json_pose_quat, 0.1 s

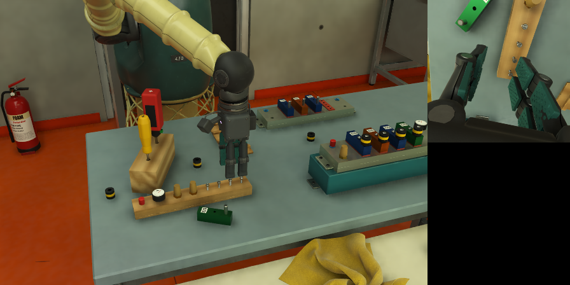R 902 -38 113, -1 0 -100, -100 8 1, 42. Base. Camera 1681 -320 677, -82 25 -52, 30 95 -2
{"arm": {"position": [0.902, -0.038, 0.113], "rotation": [0.002, 0.677, -0.736, -0.005], "gripper": 0.042}, "base": [0.000, 0.000, 0.000]}

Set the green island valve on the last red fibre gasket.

{"arm": {"position": [0.930, -0.076, 0.099], "rotation": [-0.002, 0.557, -0.831, -0.003]}}
